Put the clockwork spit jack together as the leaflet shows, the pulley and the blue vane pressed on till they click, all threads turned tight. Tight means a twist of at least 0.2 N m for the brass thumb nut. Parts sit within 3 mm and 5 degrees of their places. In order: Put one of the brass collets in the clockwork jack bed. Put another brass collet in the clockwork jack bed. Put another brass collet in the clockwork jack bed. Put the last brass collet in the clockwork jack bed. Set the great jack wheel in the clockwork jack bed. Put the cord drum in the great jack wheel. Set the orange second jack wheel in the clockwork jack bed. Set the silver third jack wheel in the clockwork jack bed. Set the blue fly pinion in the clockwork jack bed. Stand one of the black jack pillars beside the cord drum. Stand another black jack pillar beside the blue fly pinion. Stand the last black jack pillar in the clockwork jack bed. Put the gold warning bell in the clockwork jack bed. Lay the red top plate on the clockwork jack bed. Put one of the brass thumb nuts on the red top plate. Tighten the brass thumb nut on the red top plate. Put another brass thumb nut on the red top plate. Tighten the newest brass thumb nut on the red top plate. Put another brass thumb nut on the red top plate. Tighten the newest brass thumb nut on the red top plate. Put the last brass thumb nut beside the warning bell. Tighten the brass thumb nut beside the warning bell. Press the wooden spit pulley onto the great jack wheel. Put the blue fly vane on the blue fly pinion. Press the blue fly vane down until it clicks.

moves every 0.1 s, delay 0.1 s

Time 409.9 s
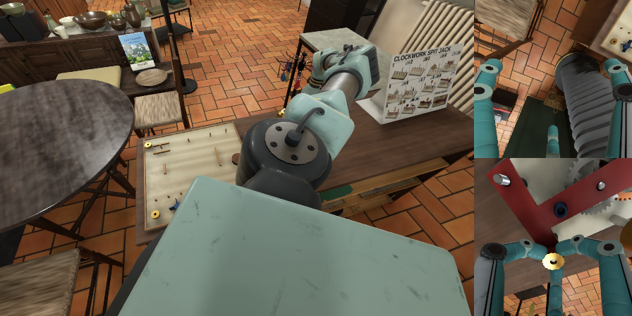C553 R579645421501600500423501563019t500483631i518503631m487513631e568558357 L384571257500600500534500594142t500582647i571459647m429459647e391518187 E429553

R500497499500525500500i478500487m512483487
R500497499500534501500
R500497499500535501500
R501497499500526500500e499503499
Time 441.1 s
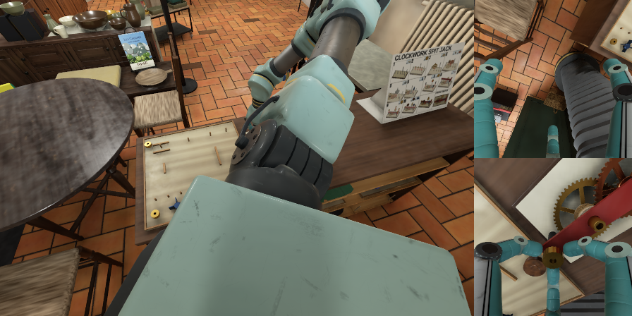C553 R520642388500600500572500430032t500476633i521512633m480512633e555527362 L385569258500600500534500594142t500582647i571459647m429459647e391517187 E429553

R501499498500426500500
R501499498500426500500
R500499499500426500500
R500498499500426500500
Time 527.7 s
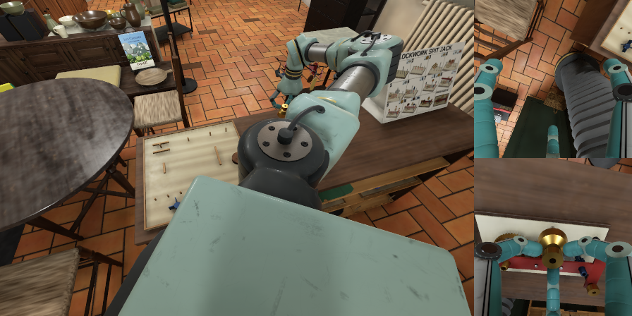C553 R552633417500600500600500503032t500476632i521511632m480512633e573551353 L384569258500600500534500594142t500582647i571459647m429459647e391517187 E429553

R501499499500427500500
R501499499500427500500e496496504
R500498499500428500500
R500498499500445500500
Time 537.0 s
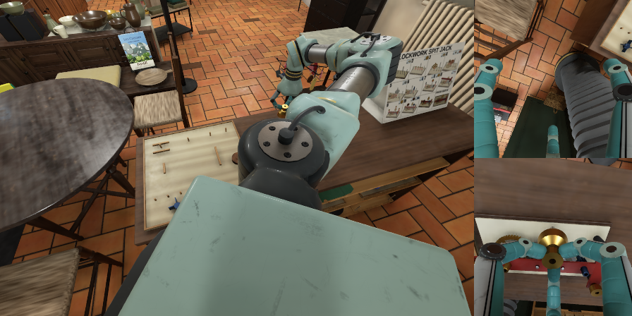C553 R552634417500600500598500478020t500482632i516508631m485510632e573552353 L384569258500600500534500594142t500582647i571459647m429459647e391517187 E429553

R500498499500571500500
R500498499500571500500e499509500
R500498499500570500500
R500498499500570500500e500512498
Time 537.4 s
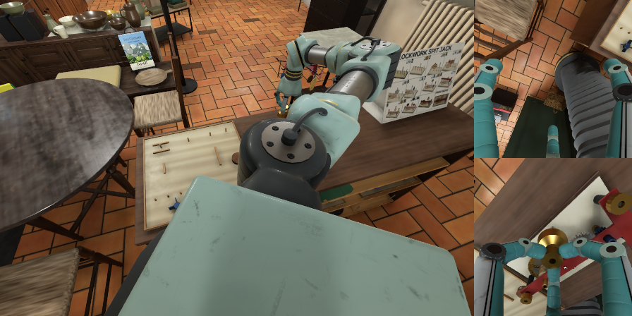C553 R552634417500600500549500413020t500482632i516508632m485510632e573555352 L384569258500600500534500594142t500582647i571459647m429459647e391517187 E429553

R500498499500570500500
R500498499500570500500
R500498499500570500500e499510500
R500498499500570500500
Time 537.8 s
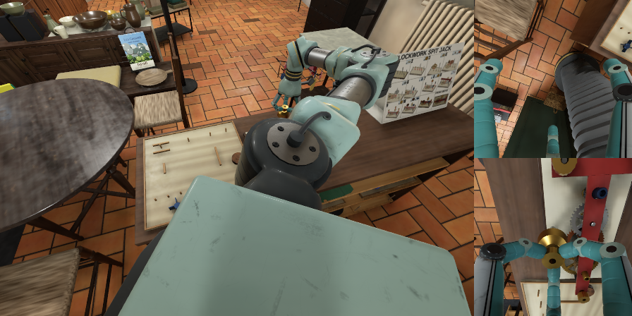C553 R552634417500600500467500405020t500482632i516508632m485510632e574558352 L384570258500600500534500594142t500582647i571459647m429459647e391518187 E429553

R500498500500571500500e498514500
R500498500500571500500t500506496i489497494
R501498500500570500500e497515500
R501498500500570500500
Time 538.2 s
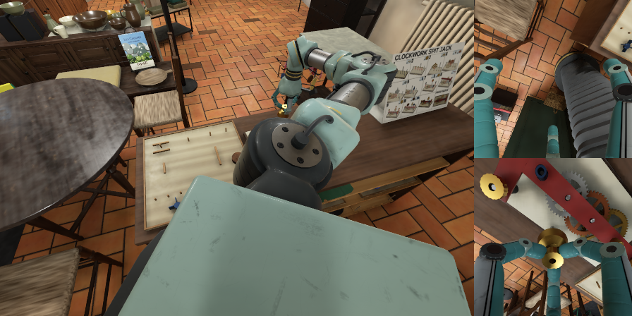C553 R552634417500600500408500462020t500482632i516508632m485510632e574562351 L384569258500600500534500594142t500582647i571459647m429459647e391517188 E429553

R501498500500570500500
R501498499500570500500e496515501
R501498499500570500500
R501498499500570500500
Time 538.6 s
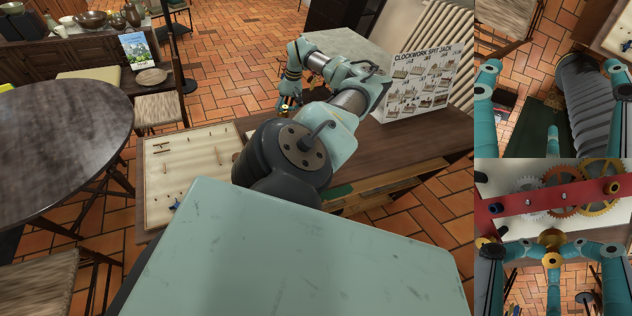C553 R552634417500600500410500543020t500482632i516508632m485510632e574567350 L384570258500600500534500594142t500582647i571459647m429459647e391517188 E429553

R501498499500570500500e495515500
R501498499500570500500
R501498499500567500500e493518500
R501498499500547500500
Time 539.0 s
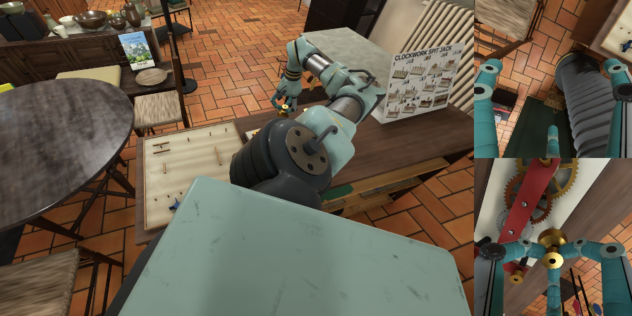C553 R552634417500600500472500596020t500482632i516508632m485510632e573572349 L384570258500600500534500594142t500582647i571459647m429459647e391517187 E429553

R501498499500525500500
hold
hold
hold
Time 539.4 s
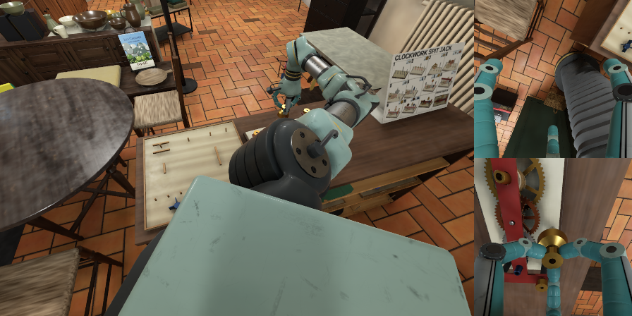C553 R552634417500600500514500599020t500482632i516508632m485510632e572576349 L384569258500600500534500594142t500582647i571459647m429459647e391517187 E429553

R501498498500498500500t500505497i492498496m507495496
R501498498500492500500t500502499i497499499m502498499
R501498499500472500500t500499500i501500500m499500500
R501498499500451500500t500498500i502501500m498501500e501489503
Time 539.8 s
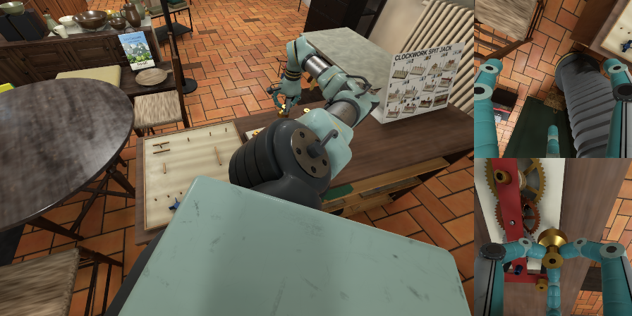C553 R552634417500600500511500599021t500481632i516509632m485510632e572575349 L384569258500600500534500594142t500582647i571459647m429459647e391517187 E429553

R501498499500435500500t500497500i503501500m498502500
R501498498500429500500t500497500i503501500m498502500
R501498499500427500500e502485502
R500498499500427500500i501501500m498501500
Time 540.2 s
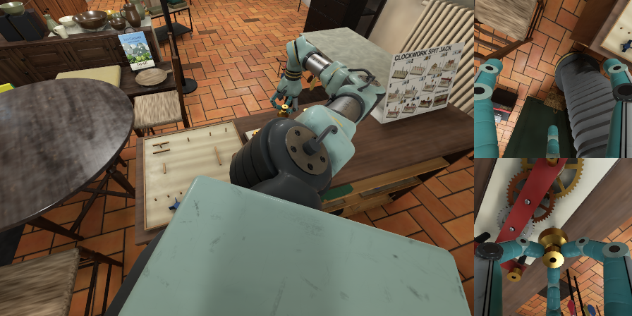C553 R552634417500600500447500585027t500478632i519510632m482512632e573570350 L384569258500600500534500594142t500582647i571459647m429459647e391517187 E429553

R500498499500428500500
R500498498500428500500i500501500e500485504
R500499498500428500500m499500500
R500498499500427500500i501501500e498490504
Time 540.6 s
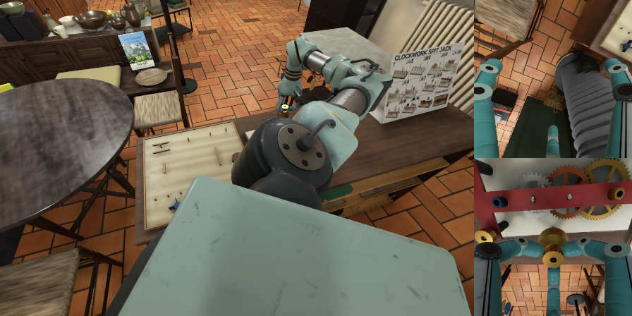C553 R552634417500600500401500514030t500477632i520511632m481513632e574565350 L384570258500600500534500594142t500582647i571459647m429459647e391517187 E429553

R501498499500427500500
R501498499500427500500
R501499498500427500500e498487504
R500498498500428500500
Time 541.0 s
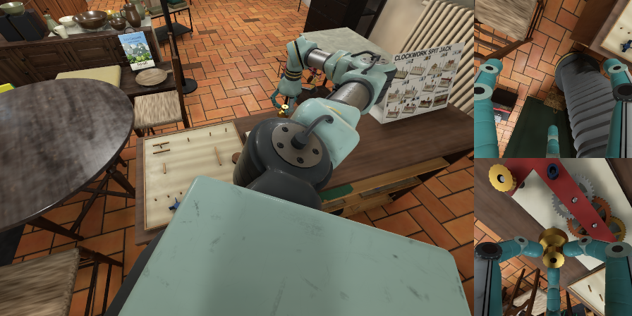C553 R552634417500600500426500433031t500477632i521512632m480512633e574561351 L384570258500600500534500594142t500582647i571459647m429459647e391518187 E429553

R500498499500428500500e497492503
R501498499500428500500
R501498499500427500500e497493503
R501499498500427500500
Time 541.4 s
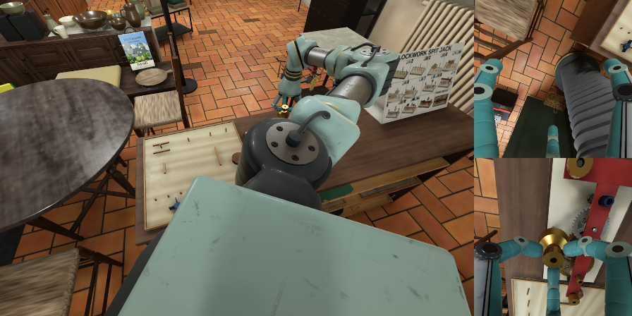C553 R552634417500600500503500400031t500477632i521512632m480512633e574557352 L384570258500600500534500594142t500582647i571459647m429459647e391518187 E429553

R500498499500427500500
R500498499500427500500e497494502
R500498499500427500500
R501498499500428500500
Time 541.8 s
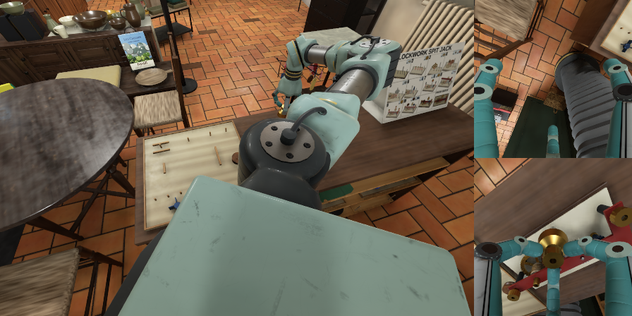C553 R552634417500600500579500439031t500477632i521512632m480512633e573553353 L384569258500600500534500594142t500582647i571459647m429459647e391517187 E429553

R501498499500428500500e497495502
R501498498500428500500
R500498498500427501500
R501498498500427500500e498494503
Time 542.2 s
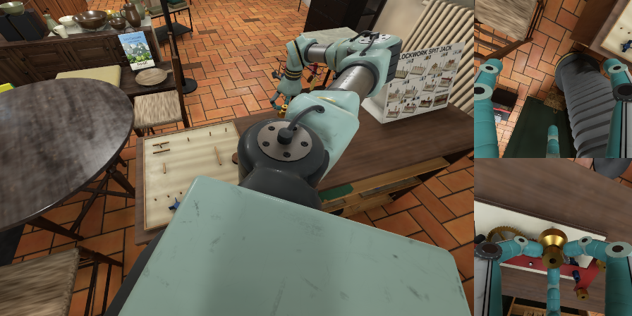C553 R552633417500600500598500520031t500477632i521512632m480512633e573551353 L384569258500600500534500594142t500582647i571459647m429459647e391517187 E429553

R501499499500427500500
R500499499500431500500
R501499499500451500500e497499503
R500498499
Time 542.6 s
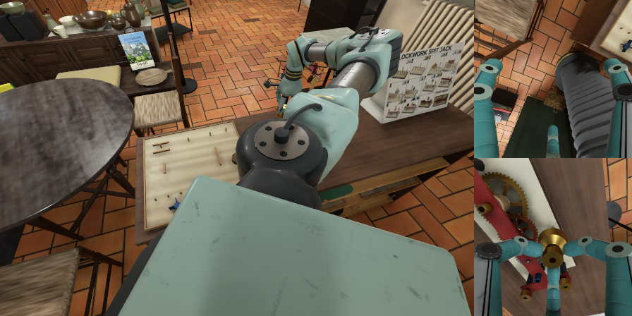C553 R552634417500600500548500588031t500477632i521512632m480512633e572549354 L384569258500600500534500594142t500582647i571459647m429459647e391517187 E429553

hold
hold
hold
R500498499500502500500t500504500i496498500m503497500
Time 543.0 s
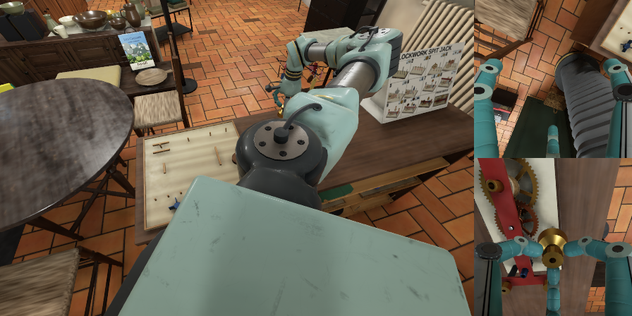C553 R552634417500600500527500596031t500477632i521512632m480512633e572549354 L384569258500600500534500594142t500582647i571459647m429459647e391517187 E429553

R500498499500505500500t500505500m504497500
R500498499500515500500i496498500m504497500
R501499498500527500500t500498500i496498500m504497500
R501499499500544500500t500498500i496498500m499500500e499503501
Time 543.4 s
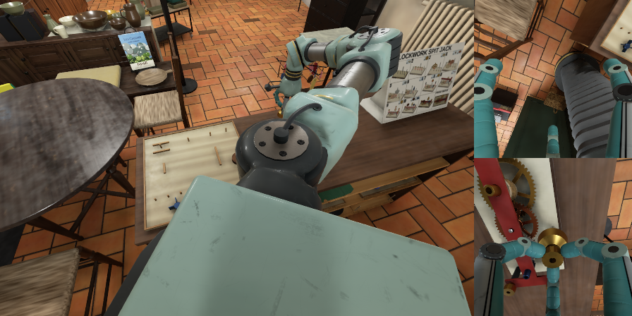C553 R552634417500600500537500593024t500480632i517510632m483510633e572549354 L384569258500600500534500594142t500582647i571459647m429459647e391517187 E429553

R500499499500557500500t500500499i499499499m502499498
R500499499500566500500t500505498i494498496m506497496e500507500 Le500500503
R501498498500569500500t500508496i491496493m510494493
R501498498501570500500t500507496i490495493m511492493e501508499
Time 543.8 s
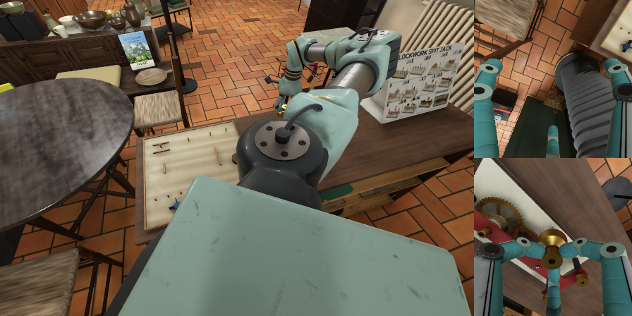C553 R552634417500600500587500549022t500480631i516508632m484511632e572550354 L384569258500600500534500594142t500582647i571459647m429459647e391517187 E429553

R500498498501570500500t500506497
R500497498501570500500e501508499
R500497498500570500500
R500498499500570500500m508492494e499508500
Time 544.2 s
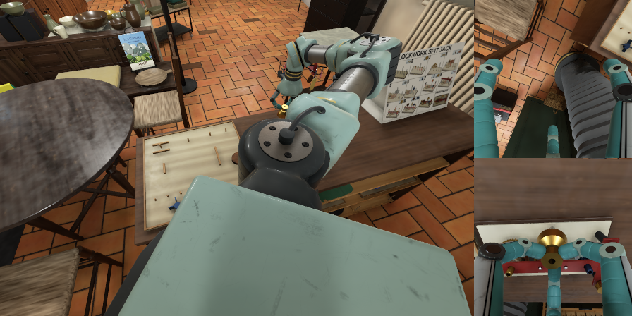C553 R552634417500600500595500468020t500481631i515508631m486511632e573552353 L384569257500600500534500594142t500582647i571459647m429459647e391517187 E429553

R500498499500571500500
R499497499501571500500e500511500
R499497499501570500500
R500498500500570500500
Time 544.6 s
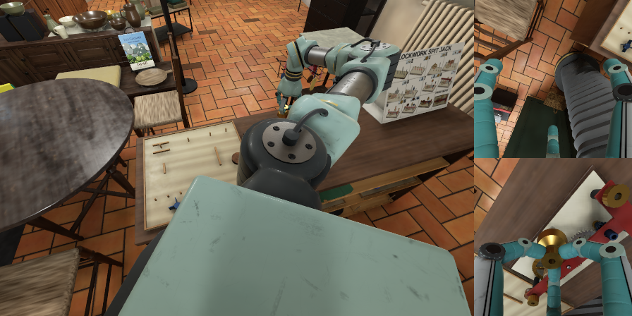C553 R552634417500600500539500408020t500481631i515508631m486511632e573555352 L384569258500600500534500594142t500582647i571459647m429459647e391517187 E429553

R500498500500570500500e498510500
R500498500500570500500
R500497500501570500500
R500498500500570500500e498512500
